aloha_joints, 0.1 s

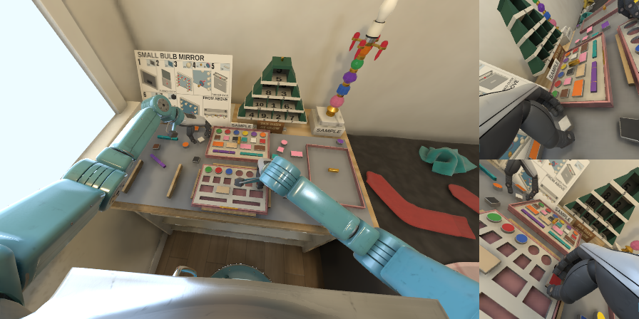R joints 34 16 -54 114 3 -95 62, 437 -43 810, -6 9 -99, 100 -7 -6, 20, tips 15 29 124, 21 64 126, 4 65 125. L joints 54 19 -27 55 58 -65 -45, 634 205 803, 1 -2 -100, -65 76 -2, 43, tips 15 -18 125, 21 -76 125, 4 -75 125. Torso joints 285. Base. Head 4 54. Camera 150 5 1330, 59 4 -81, 7 -100 0
[0.950, 0.338, -0.472, 0.961, 1.020, -1.140, -0.787, 0.44, 0.015, -0.018, 0.125, 0.021, -0.076, 0.125, 0.004, -0.075, 0.125, 0.586, 0.276, -0.949, 1.986, 0.057, -1.653, 1.086, 0.21, 0.015, 0.029, 0.124, 0.021, 0.064, 0.126, 0.004, 0.065, 0.125, 0.285, 0.000, 0.000, 0.000, 0.072, 0.942]

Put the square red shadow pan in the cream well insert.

[0.948, 0.332, -0.472, 0.941, 1.022, -1.127, -0.802, 0.44, 0.015, -0.017, 0.125, 0.021, -0.075, 0.125, 0.004, -0.075, 0.125, 0.584, 0.281, -0.946, 1.980, 0.060, -1.643, 1.084, 0.06, 0.016, 0.041, 0.120, 0.021, 0.055, 0.123, 0.004, 0.061, 0.123, 0.285, 0.000, 0.000, 0.000, 0.074, 0.941]
